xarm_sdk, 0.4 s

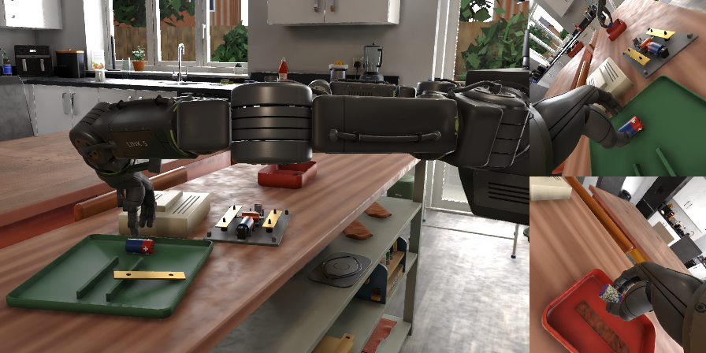R 700 -143 69, -1 1 -100, 88 48 0, 18, tips 13 25 104, 20 55 105, 5 56 105, -9 36 47, -18 35 43. L 555 428 55, 0 -1 -100, -54 84 0, 36, tips 12 -15 104, 20 -63 105, 5 -64 105, -9 -34 56, -18 -33 50. Camera -144 932 346, 62 -75 -23, -76 -64 1
right.set_servo_cartesian([699.6, -142.5, 69.4, -179.7, -0.6, 118.9])
right.set_gripper_position(193)
right.move_thumb(12.9, 24.6, 104.3)
right.move_index(20.2, 55.4, 105.2)
right.move_middle(5.3, 55.6, 105.2)
right.move_ring(-8.5, 36.0, 47.3)
right.move_little(-18.1, 35.4, 43.0)
left.set_servo_cartesian([555.3, 428.3, 55.4, -179.8, -0.3, -147.6])
left.set_gripper_position(376)
left.move_thumb(12.4, -15.3, 104.2)
left.move_index(19.7, -63.4, 105.5)
left.move_middle(5.3, -63.7, 105.1)
left.move_ring(-8.8, -33.6, 55.6)
left.move_little(-18.2, -32.8, 49.9)

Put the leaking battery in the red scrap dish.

right.set_servo_cartesian([707.1, -156.1, 64.3, -179.8, -0.3, 118.8])
right.set_gripper_position(35)
right.move_thumb(14.9, 46.9, 95.4)
right.move_index(18.2, 43.9, 101.4)
right.move_middle(4.3, 43.9, 100.6)
right.move_ring(-8.8, 35.4, 47.0)
right.move_little(-17.7, 35.0, 42.9)
left.set_servo_cartesian([555.3, 428.3, 55.4, -179.8, -0.2, -147.4])
left.set_gripper_position(378)
left.move_thumb(12.5, -15.2, 104.2)
left.move_index(19.7, -63.6, 105.5)
left.move_middle(5.3, -63.8, 105.0)
left.move_ring(-8.9, -33.7, 55.4)
left.move_little(-18.0, -32.8, 49.9)
